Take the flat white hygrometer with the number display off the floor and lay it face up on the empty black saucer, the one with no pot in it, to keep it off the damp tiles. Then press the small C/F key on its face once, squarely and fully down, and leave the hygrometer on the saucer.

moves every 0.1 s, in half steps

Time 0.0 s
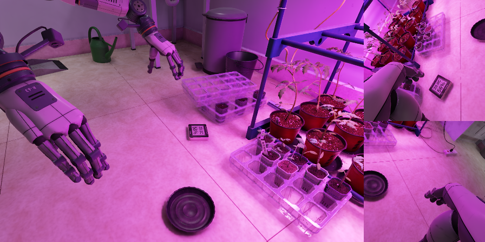C535 R453564317499600500589501455096t515488623i521606624m504606625r487607622l472604602e375523289 L484573430500600499411500545096t515512623i521394624m504394625r487393622l472396602e407502419

hold
R500504500 L500504500
R500516500e500516500 L500516500e500516500
R500532500e500534500 L500532500e500532500
R500544500e500542500 L500544500e500542500
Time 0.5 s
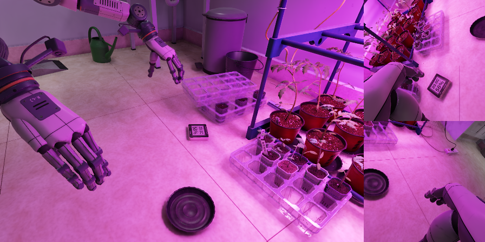C535 R453569317499600500589501455096t515488623i521606624m504606625r487607622l472604602e375526289 L484578430500600499411500545096t515512623i521394624m504394625r487393622l472396602e407505419

R500552500e500542500 L500552500e504546498
R500548500e500542500 L500548500e504544498
R500542500e500540500 L500542500e500542498
R500540500e500540500 L500540500e500540500
R500538500e500540500 L500538500e500540500
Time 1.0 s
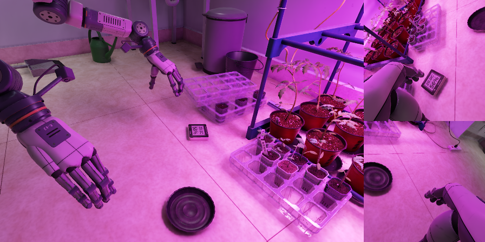C535 R453582317499600500589501455096t515488623i521606624m504606625r487607622l472604602e375538289 L484591430500600499411500545096t515512623i521394624m504394625r487393622l472396602e408517418

R500538500e500540500 L500538500e500540502
R500538500e500540500 L500538500e500540500
R500540500e500540500 L500540500e500540500
R500534500e500540500 L500534500e498538502
R500520500e502534502 L500520500e494528504
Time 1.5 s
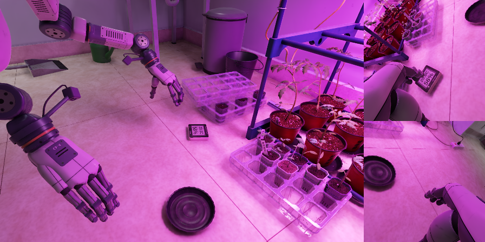C535 R453592317499600500589501455096t515488623i521606624m504606625r487607622l472604602e375549289 L484600430500600499411500545096t515512623i521394624m504394625r487393622l472396602e407528419

hold
hold
hold
hold
hold
R491500480 L520506491500492500500
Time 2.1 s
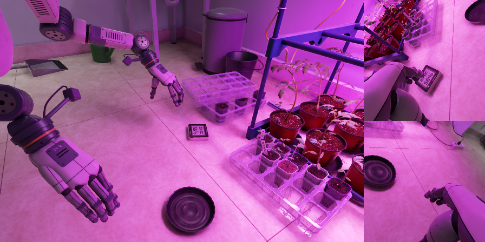C535 R453592317499600500589501455096t515488623i521606624m504606625r487607622l472604602e375551289 L484600430500600499411500545096t515512623i521394624m504394625r487393622l472396602e407529419

R480500461 L541512480500484500500
R478502457 L563516469500476500500
R481502467 L574522463500470500500
R489500478 L584530462500466500500
L587536468502464498500
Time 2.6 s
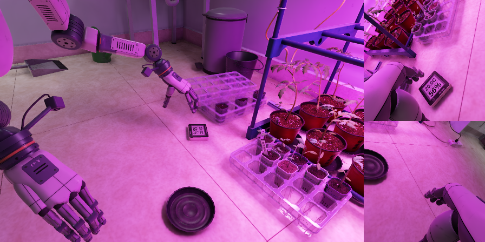C535 R448592308500600500589500455096t515488623i521606624m504606625r487607622l472604602e369549282 L501606422499600499403499523096t515512623i521394624m504394625r487393622l472396602e417536415

L579542483502466498500
L566548493500470500500
L548544502500478500500
L532534507502484500500
L516518505
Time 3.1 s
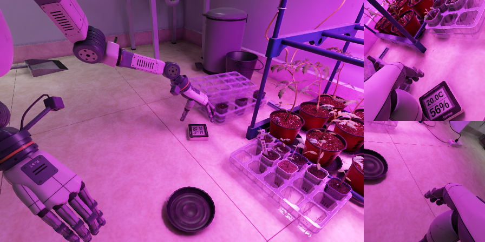C535 R448592308499600500589501455096t515488623i521606624m504606625r487607622l472604602e369549282 L517617421499600500400499498096t515512623i521394624m504394625r487393622l472396602e434542406

hold
L500500500500500498500
hold
hold
L500520500500496500500
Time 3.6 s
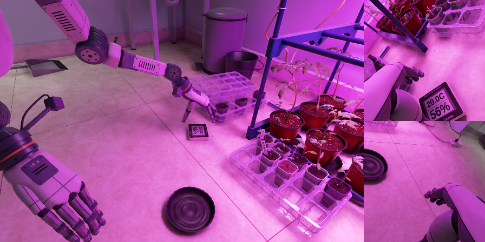C535 R448592308499600500589501455096t515488623i521606624m504606625r487607622l472604602e369549282 L518618421500600500400500497096t515512623i521394624m504394625r487393622l472396602e435542405

L500540500
L500550500500496500500
L502548502
L500544500
L500536500
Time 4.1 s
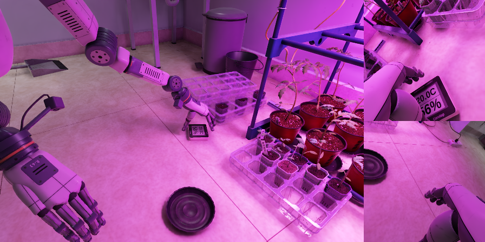C535 R448592308499600500589501455096t515488623i521606624m504606625r487607622l472604602e369549282 L518629421500600500400500494096t515512623i521394624m504394625r487393622l472396602e444541401

L500528502
L500520500
L498510498
hold
hold
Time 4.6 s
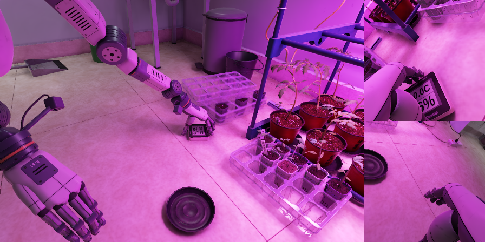C535 R448592308499600500589501455096t515488623i521606624m504606625r487607622l472604602e369549282 L518634421501600500400501494096t515512623i521394624m504394625r487393622l472396602e452540399

hold
Lt500489501i500511501m500512500r500512500l500509504
hold
Lt500487501i500513500m500512500r500511500
Lt500497500i500501500m500501500r500506500l500504502
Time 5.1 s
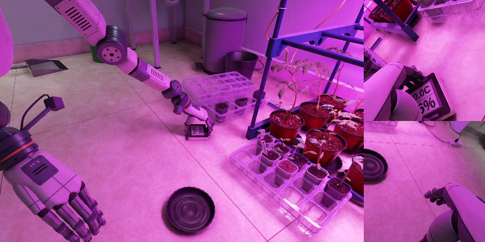C535 R448592308499600500589501455096t515488623i521606624m504606625r487607622l472604602e369549282 L518634421500600500400500494078t515500624i521408625m504406625r488406622l472404606e452540399

Lt500490501i500504501m500503500r500506500l501505503
Lt500481501i500508501m500504500r500502500
Lt500476500i500512501m500506500r500503500
Lr500504500
Lt500479499
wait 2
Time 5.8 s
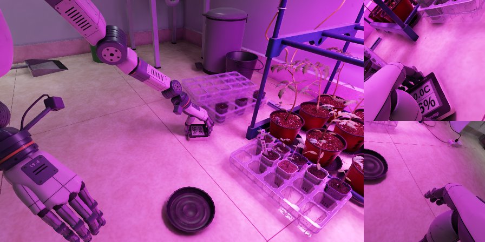C535 R448592308499600500589501455096t515488623i521606624m504606625r487607622l472604602e369549282 L518634421500600500400500494075t516497625i521408626m504407625r487407621l473410609e452540399

L502484502
L502466498
L497456486
L495450468498502500500
L492444454498506500500
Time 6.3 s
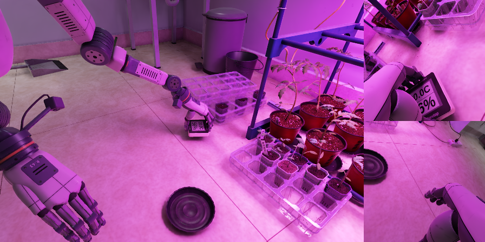C535 R448592308499600500589501455096t515488623i521606624m504606625r487607622l472604602e369549282 L517625418500600500400500496075t516497625i521408626m504407625r487407621l473410609e438542404

L485450435500508500500
L480466413500508500500
L478480399498510498500e452524452
L477488395498510498500
L477494395500510500500e470516453
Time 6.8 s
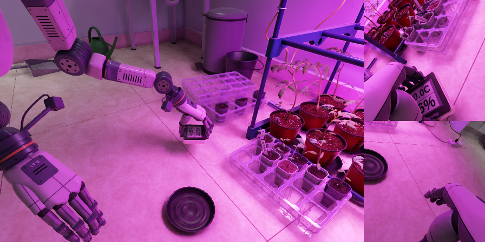C535 R448592308499600500589501455096t515488623i521606624m504606625r487607622l472604602e369549282 L511617395501600500400501504075t516497625i521408626m504407625r487407621l473410609e424547395

L481498395500512500500e481508473
L485502393500512500500t498479499r501505500e493504486
L489504390500510500500e504504490
L493508392498510500500e515504487
L495510392498510500500e525504483
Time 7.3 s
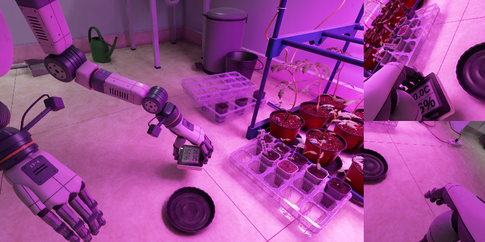C535 R448592308499600500589501455096t515488623i521606624m504606625r487607622l472604602e369549282 L508618365500600500401500514075t515497625i521408626m504407625r487407621l473410609e422549389

L498510398500510500500e531504483
L498512404500510502500e537504482
L499508422498508500500e533502487
L500506442498506500500e526500489
L499504468e516500493
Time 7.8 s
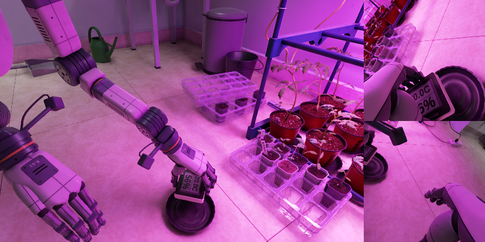C535 R448592308499600500589501455096t515488623i521606624m504606625r487607622l472604602e369549282 L507620342500600500402500522075t515497625i521408626m504407625r487407621l473410609e430550384

L500500490
hold
hold
L497504482498500496500e500502494
L495510466498500492500e501502488
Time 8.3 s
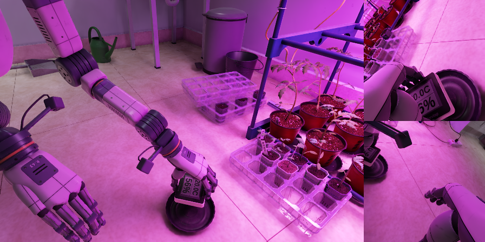C535 R448592308499600500589501455096t515488623i521606624m504606625r487607622l472604602e369549282 L507621339501600499402501522075t515497625i521408626m504407625r487407621l473410609e431550384

L492520464498500490500e501502484
L493526472496500490500e503502484
L495530482e507500488
L500530494500502496500e516500491
L500530500500500498500e514500491
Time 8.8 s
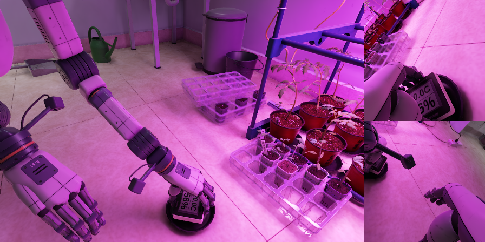C535 R448592308499600500589501455096t515488623i521606624m504606625r487607622l472604602e369549282 L506628333508600497403508522075t515497625i521408626m504407625r487407621l473410609e433550380

L500524502t500479499i499511500l499499500e507500488
L498516498
L500510500
L500506500
hold
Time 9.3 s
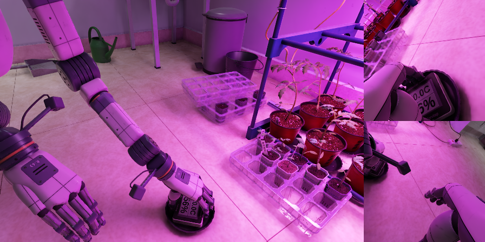C535 R448592308499600500589501455096t515488623i521606624m504606625r487607622l472604602e369549282 L506632333508600497403509522075t515498625i521408626m504407625r487407621l472410609e434550377

hold
Lt500484501i500508501m500504500r500504500
L502500502t500495500i500503500m500501500r500501500
Lt500501500i500499500m500499500r500499500l500499500
L500498500t500503500i500497500m500497500r500497500l500497499
L500484500t500504500i500495500m500495500r500495500l500495498
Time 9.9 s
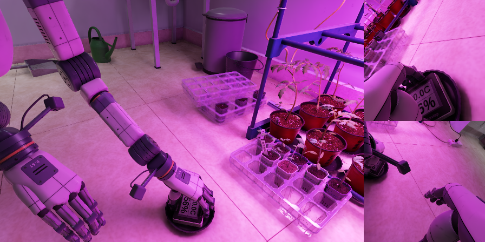C535 R448592308499600500589501455096t515488623i521606624m504606625r487607622l472604602e369549282 L506632333508600497403508522079t515500624i521406626m504406625r487406621l472409609e435550378

L500470502500500498500t500506500i500494500m500495500r500494500l500492497
L493462512496502494500t500504500i500497500m500497500r500496500
L483460525492502490500l500496498
L474476537489502488500
L470494547489502486500
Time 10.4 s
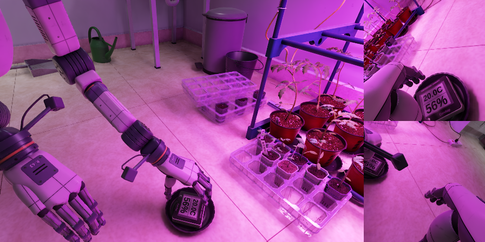C535 R448592308499600500589501455096t515488623i521606624m504606625r487607622l472604602e369549282 L503623338514599492404516522089t515505624i521401626m504401625r487400621l472401605e427549387

L472504545489504486500
L477504531492502490500
L487504517
hold
hold
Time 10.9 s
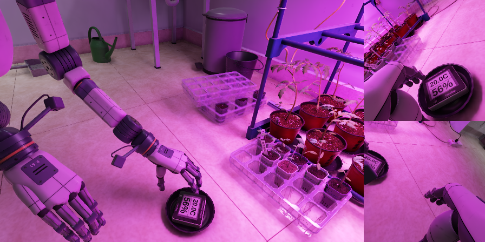C535 R448592308499600500589501455096t515488623i521606624m504606625r487607622l472604602e369549282 L498624345521597486405524522089t515506624i521401626m504401625r487400621l472401605e418548391

hold
hold
hold
L502500500
hold
L502500500
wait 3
Lt517491502i501493498m500496500
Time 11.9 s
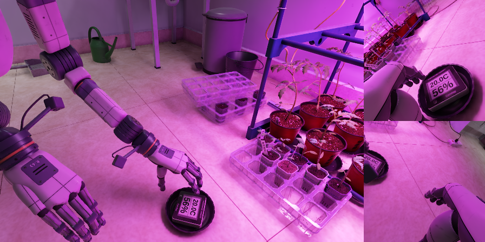C535 R448592308499600500589501455096t515488623i521606624m504606625r487607622l472604602e369549282 L499624345521597486405524522089t515506624i521401626m504401625r487400621l472401605e418548390

Lt546464495i502482493m500486498r500492499l499498499
Lt557436478i504465480m500468493r498481496l495491495
Lt535419459i505465476m501459484r497467485l492485489
Lt496425456i504478482m501468483r496471484l491482484
Lt481453470i502492492m500482487l493486487
